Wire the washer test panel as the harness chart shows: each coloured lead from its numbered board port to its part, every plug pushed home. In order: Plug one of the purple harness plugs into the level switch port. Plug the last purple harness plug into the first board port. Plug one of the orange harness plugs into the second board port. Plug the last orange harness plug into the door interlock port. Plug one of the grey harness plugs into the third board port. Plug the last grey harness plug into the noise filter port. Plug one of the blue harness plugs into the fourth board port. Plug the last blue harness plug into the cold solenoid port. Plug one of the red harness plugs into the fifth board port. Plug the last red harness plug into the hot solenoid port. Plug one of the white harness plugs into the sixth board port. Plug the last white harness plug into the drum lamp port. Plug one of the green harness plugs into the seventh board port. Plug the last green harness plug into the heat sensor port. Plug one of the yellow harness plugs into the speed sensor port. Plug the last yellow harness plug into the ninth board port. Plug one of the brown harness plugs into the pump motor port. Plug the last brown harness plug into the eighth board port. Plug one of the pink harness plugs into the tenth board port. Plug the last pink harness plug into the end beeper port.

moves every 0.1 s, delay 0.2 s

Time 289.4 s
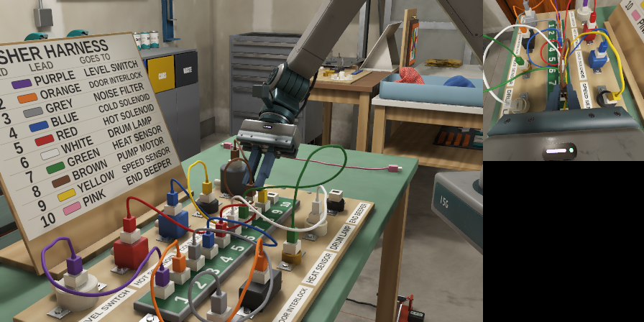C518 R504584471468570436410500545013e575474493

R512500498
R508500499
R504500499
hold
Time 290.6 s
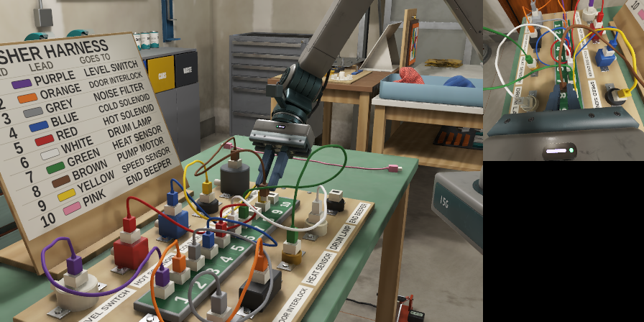C518 R509584470468569435410500545013e577472494

R491508507
R492508506
R493505504
R496504502
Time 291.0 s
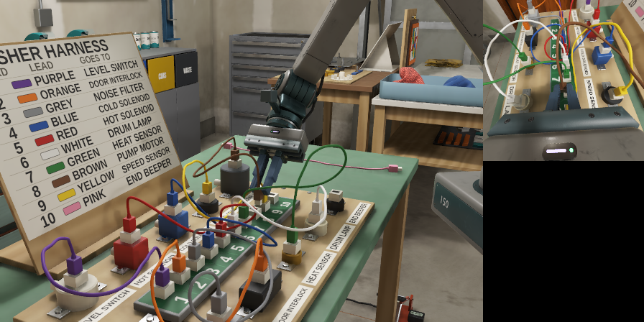C518 R506587472468569435410500544013e573475495

R498505500
R499505499
R500506499
R500507499
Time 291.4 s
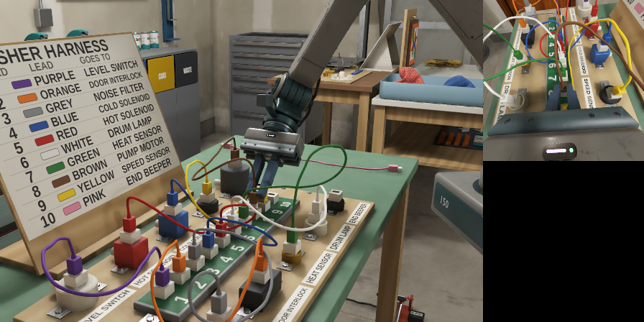C518 R505589472468569435410500545013e572477496

R500508499
hold
hold
hold
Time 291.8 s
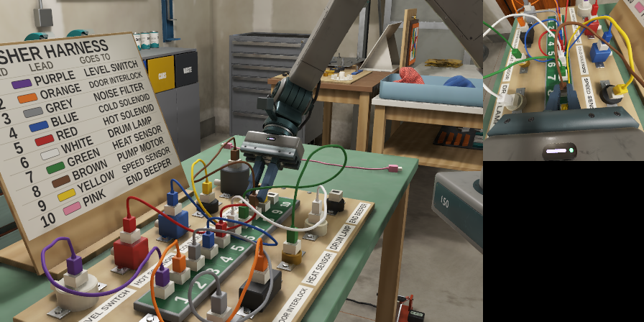C518 R505591472467568435411499545013e571478497

R500508498
R499511498
R499513497501499498500
R499514497
R499513497501500499500
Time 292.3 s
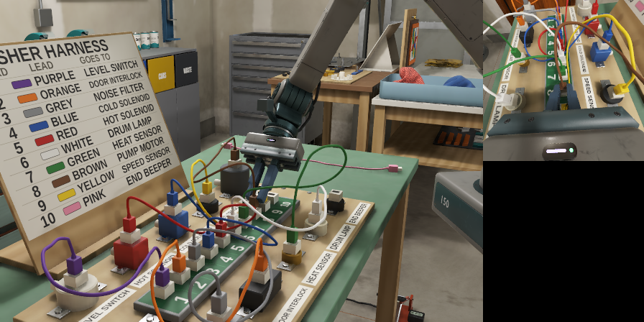C518 R505592472467568435410499545013e570478497

hold
hold
R499507498
R500502499500500499500
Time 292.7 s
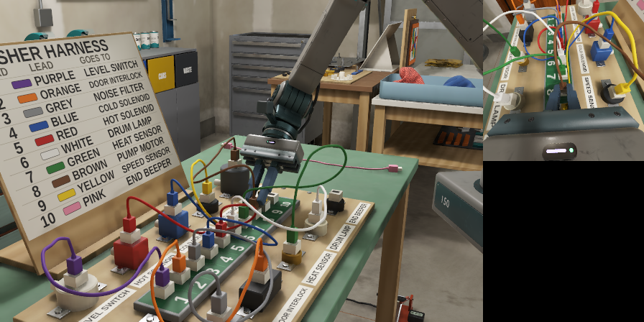C518 R505592472467568435410499544013e570479497

R500500500
R500498500
hold
hold
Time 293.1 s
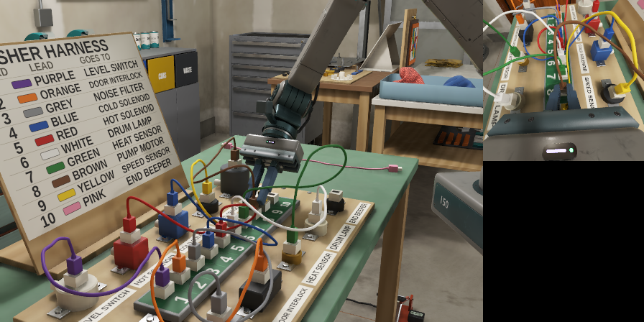C518 R505592472468569435410500544013e570478496

R500503499
R499507498
R499508498500500500500
hold
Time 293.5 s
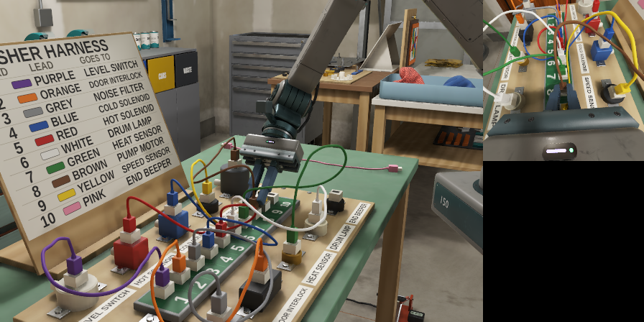C518 R505592472467568435410499544013e570478497

R500505499
R500503500500500499500
hold
R500502500500500500513
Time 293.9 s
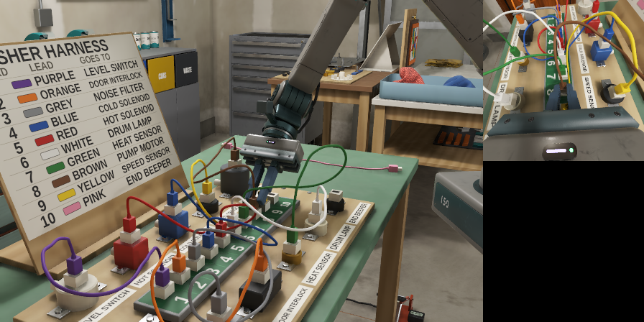C518 R505592472467569435410500544013e570478497

hold
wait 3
R500500501
R501497503
R503491507
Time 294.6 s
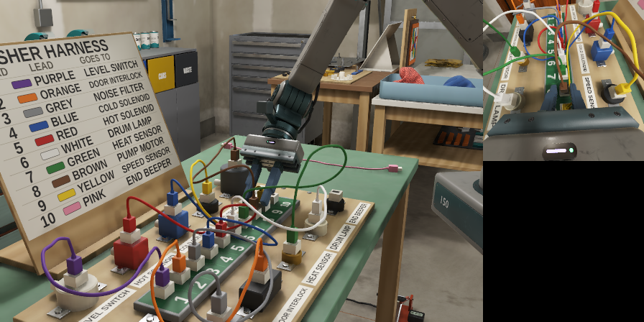C518 R505592472467569435410499544025e570478497

R504485510
R506478514
R507473516500499500500
R507468519502497501500
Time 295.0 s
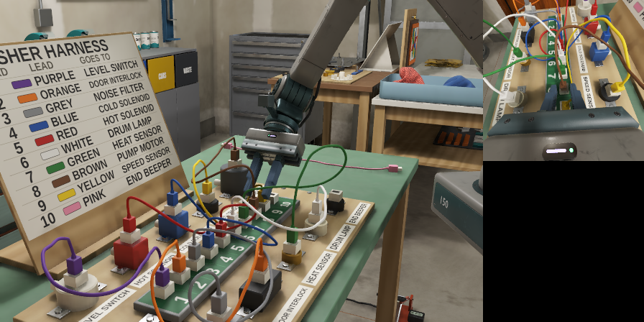C518 R506587475467569435410499544026e575475497

R506464521504496501500
R503462522507494502500
R501462523509492503500
R499466526511491503500
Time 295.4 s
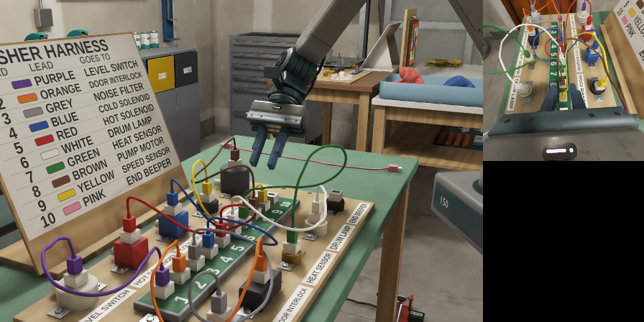C518 R509573484469571437409497541026e584468495

R497470529513490504500
R495477532514489505500
R494483535514488505500
R494490540514488504500
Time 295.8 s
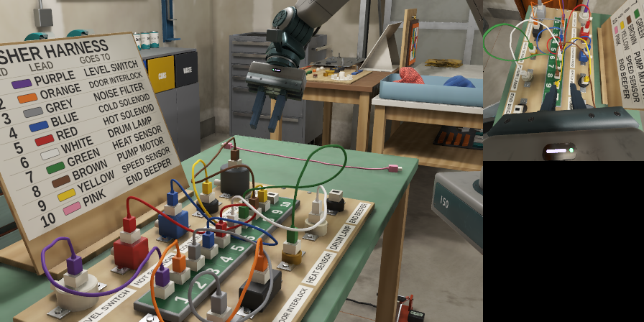C518 R508559495473579446405485526026e590465494

R494496543514488504500
R493501545514488504500
R493503547514489505500
R493503547514489505500
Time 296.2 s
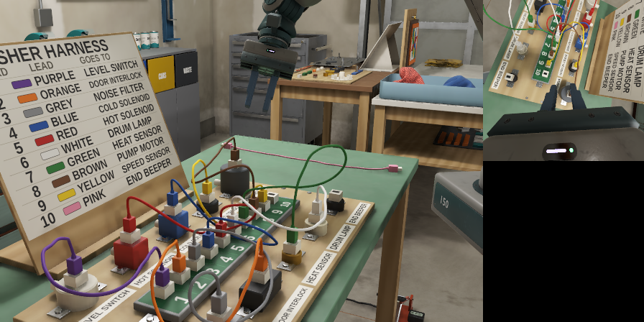C518 R506555513476588458403476505026e587467497

R493503547515488505500
R492503547515488505500
R492503547514489505500
R493505547514489504500
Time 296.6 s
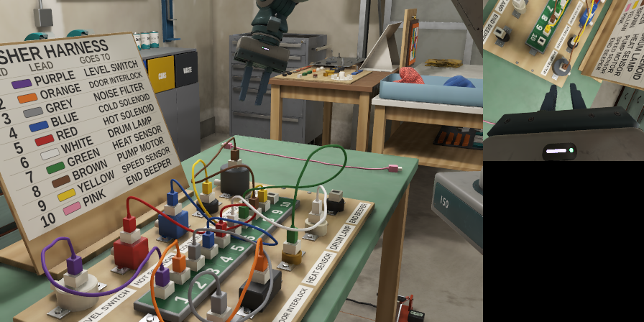C518 R502557533476593473406470482026e583470502

R493507546515489504500
R493510544515489505500
R494513543514489505500
R494516543514489505500
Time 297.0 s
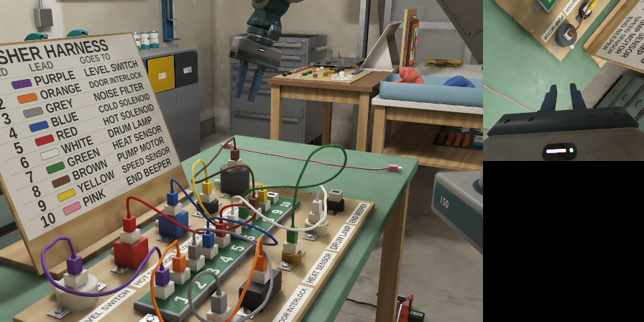C518 R499559552473596489413471461026e579474507

R493521542515489505500
R493523541515488505500
R494525540515488505500
R494526540514489505500
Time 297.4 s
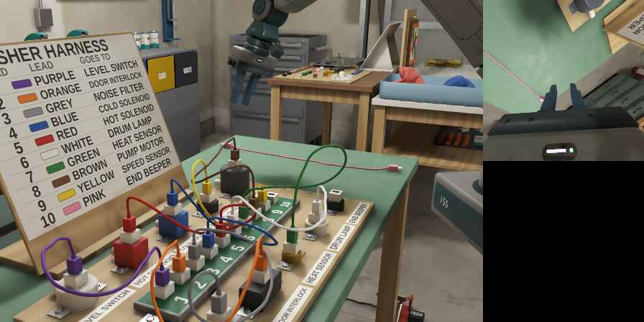C518 R497565568468595501422474443026e577478513

R494526539514489505500
R494525539515489505500
R494525538515489505500
R494523535513490505500
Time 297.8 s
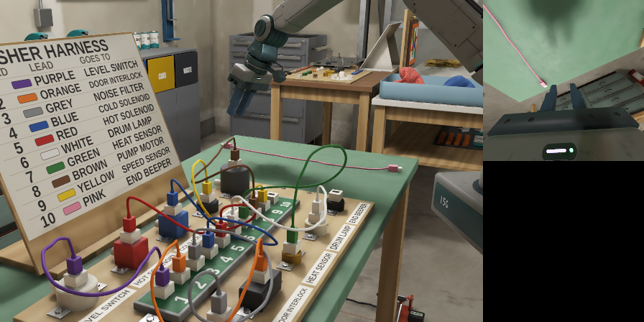C518 R493577587459590516437484424026e574487525

R495521532511491504500
R496516526510493503500
R496513519508494503500
R497508512505496502500
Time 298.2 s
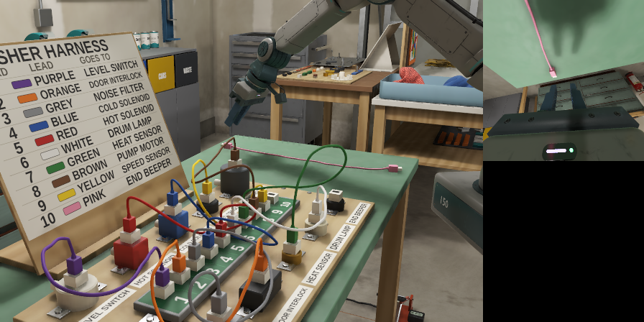C518 R491587602451584525449495414026e575495535

R499505508503498501500
R499502504502499501500
hold
hold
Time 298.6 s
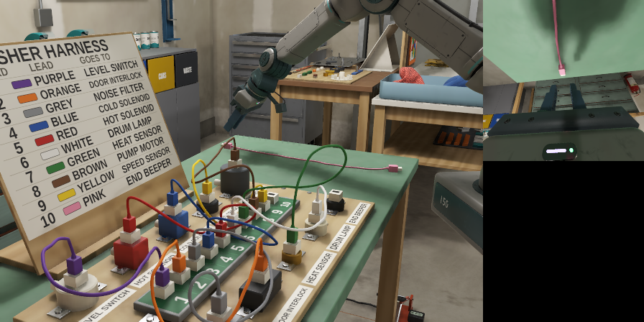C518 R490590607448580528454501411026e576499539

R500500499
hold
hold
R500501500500499502500
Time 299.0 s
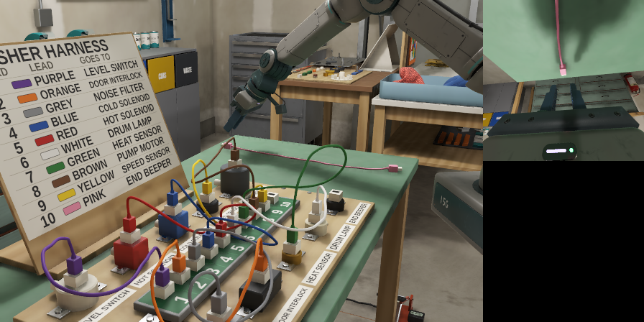C518 R490590607447580528454501411026e577498539

R500504500502499504500
R500509500504499507500
R499512499505498510500
R500514500504498510500
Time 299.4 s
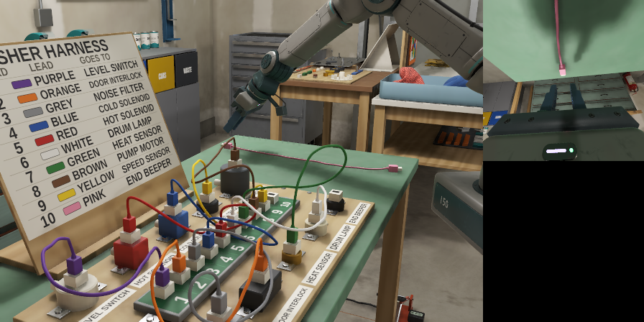C518 R490591607444577529455500411026e580499543

R500514500503498508500
R499514499502499505500
R499514500
R500512500
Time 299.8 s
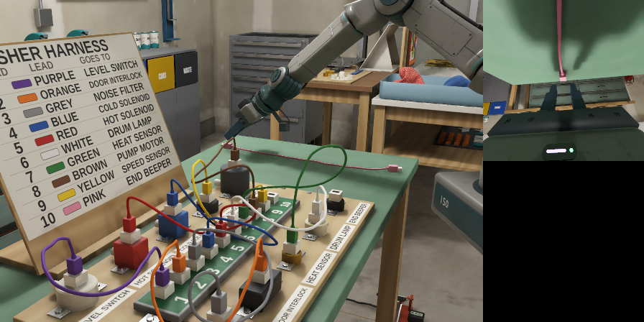C518 R489597607434568531457500410026e590506554

R500509500
R501505500
hold
hold
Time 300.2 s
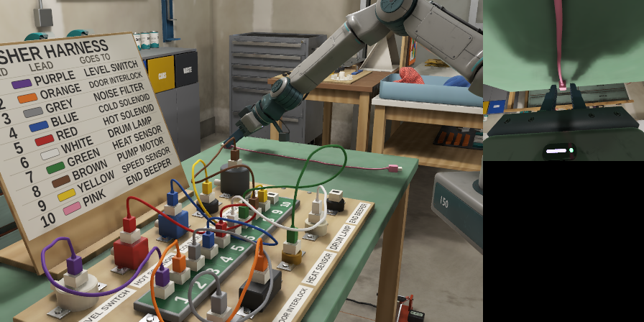C518 R489602607433567532457500410026e590509556

R500500500500500500474
hold
hold
hold
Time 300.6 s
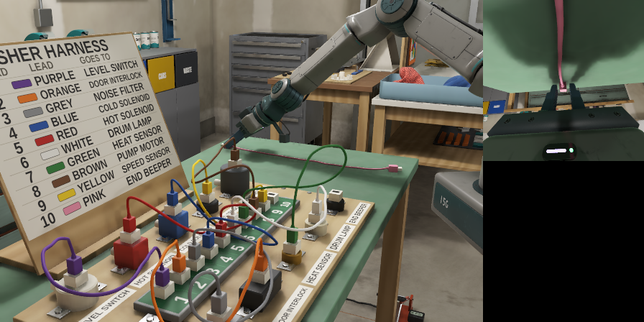C518 R490602607433567532457500410013e590509556

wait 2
R500498499
R500495499
R500490500
R500485499
R502479497499501499500
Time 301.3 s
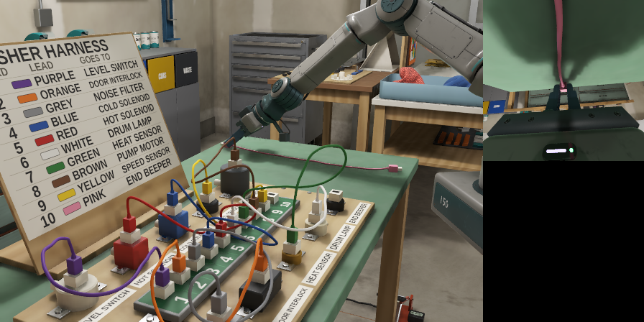C518 R489600607433567532457500410013e591507555

R503476492497502498500
R504472486494503498500
R506472482491505497500
R509472476488506495500
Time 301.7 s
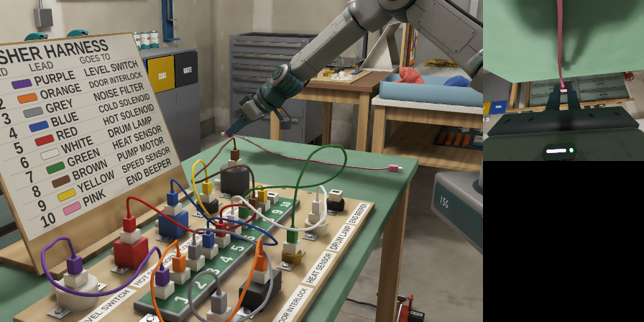C518 R491590604435570530455496411013e589498548

R510471471487508494500
R512471467485509493500
R513472465484509493500
R513473464484509493500
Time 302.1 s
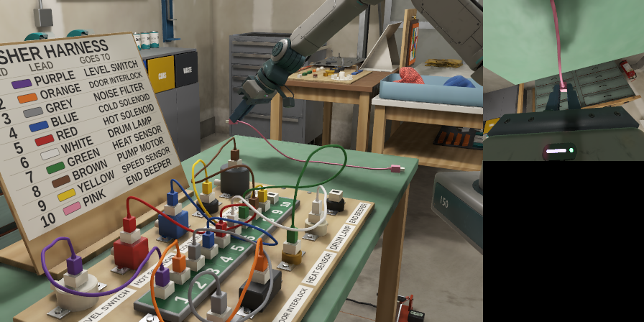C518 R495578592444579523444484418013e585484531

R513472465484510493500
R512473464484510493500
R511474464483509493500
R508476464483509493500
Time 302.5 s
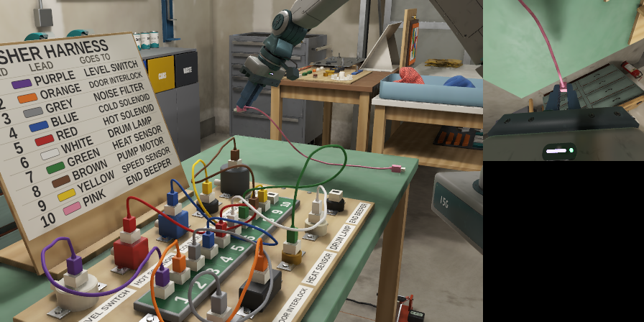C518 R501566577454588511431473432013e585475517

R505478465484510494500
R502480464484511495500
R500481464484511495500
R499483465484511495500
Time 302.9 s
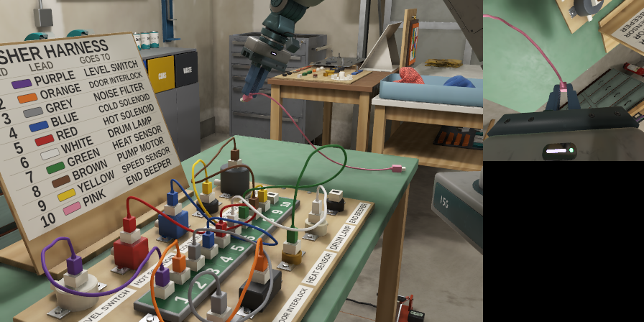C518 R503557562462592496420465451013e587471510

R498484465484511495500
R497484465484511496500
R496483464484511496500
R497484464484511496500
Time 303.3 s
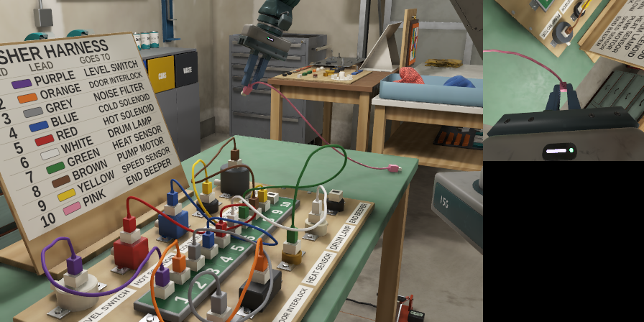C518 R503550547467592481411462474013e588469506

R497487464485511496500
R499494464485511495500
R502501463485511494500
R505511462485511494500
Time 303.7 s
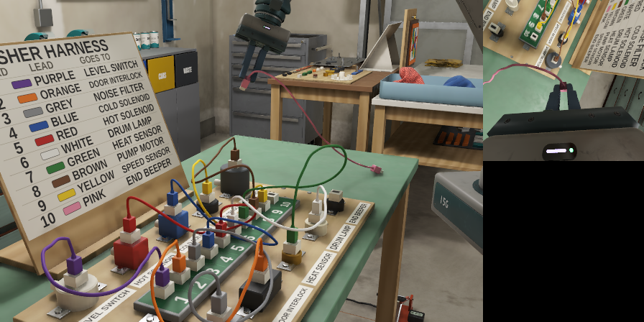C518 R502544532468588466406465497013e589467503

R508519461486511494500
R510527460486511493500
R512533460487511493500
R513537459487511493500
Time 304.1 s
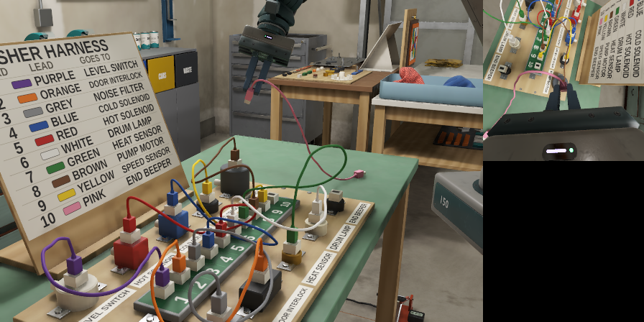C518 R505552515469583453405476520013e590466500

R513538460487510493500
R512537464488509493500
R510536469490508494500
R508533475493507496500
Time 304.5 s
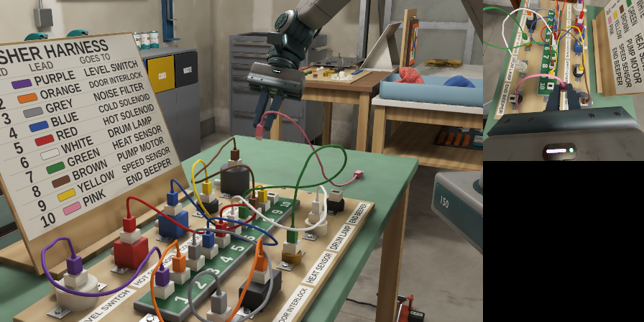C518 R510568498470576443408491537013e587467499

R506529482494505497500
R504524489496503498500
R502519494
R501512498
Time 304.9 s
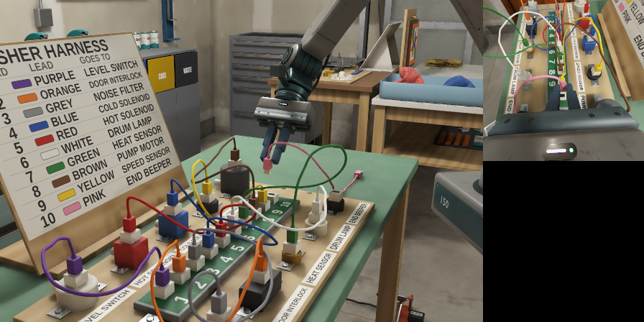C518 R512580490469572438410499544013e582471501

R501507500
R500503501500500499500
hold
R500499500500500500500
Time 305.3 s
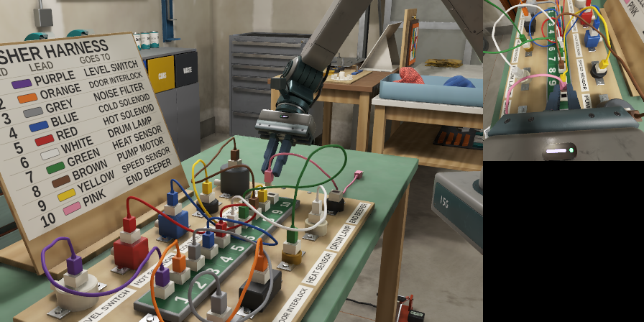C518 R513584490469572438411500545013e580472502

hold
hold
hold
R501504502
R503508504499500500500
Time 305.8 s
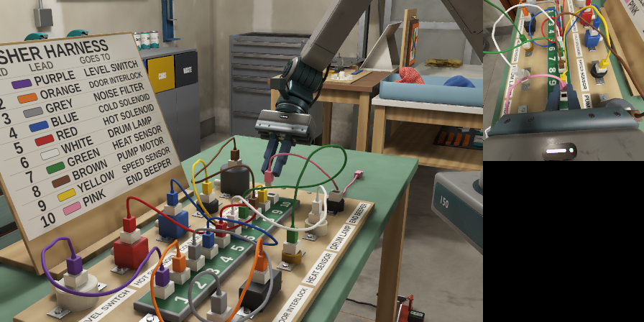C518 R513584490469572438411500545013e580472502

R504510505
R504510504
R502508502
R500507500
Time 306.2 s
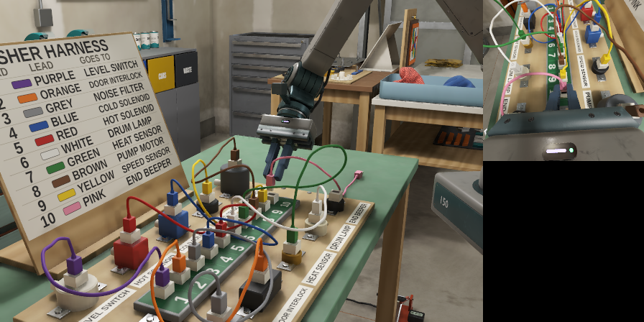C518 R514588491469572438411500545013e578474505

R499507499
R500507499
hold
hold
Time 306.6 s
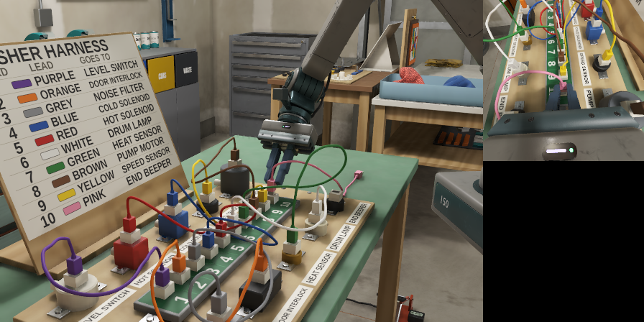C518 R514590492469571437411500545013e577476506

R499503499501500499500
hold
hold
R499507498501500500500
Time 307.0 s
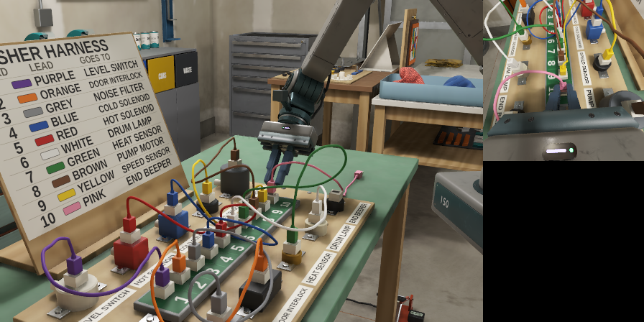C518 R514590492469572438411500545013e577476505

R499510498
R498513497501500499500
R498513497
R499512497502500499500
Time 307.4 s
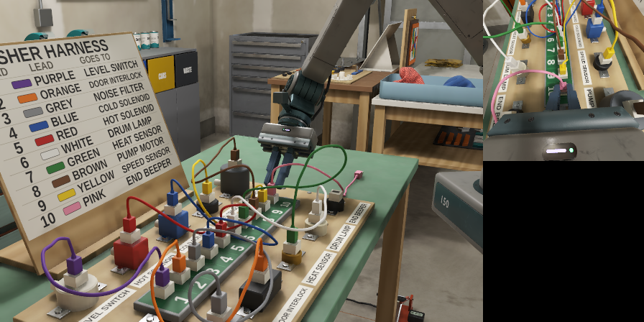C518 R514592492469572438411500545013e576476506

hold
hold
R499506498501500499500
R500501499500500499500
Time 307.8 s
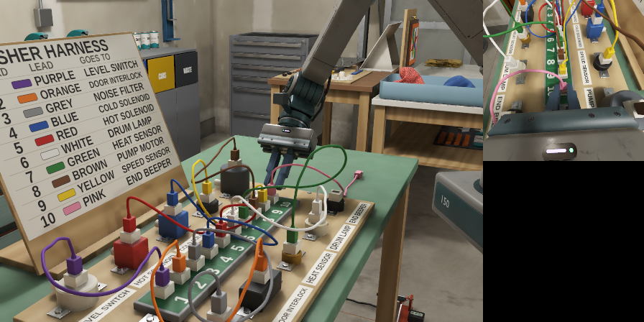C518 R514592492468572438410499545013e576477506

R500499499
R500498500
hold
hold
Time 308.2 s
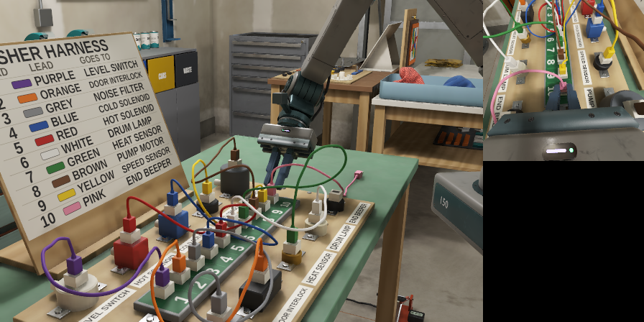C518 R514592492469572438411500545013e576476506

R500500499
R500502499
hold
R500502500500500500513
hold
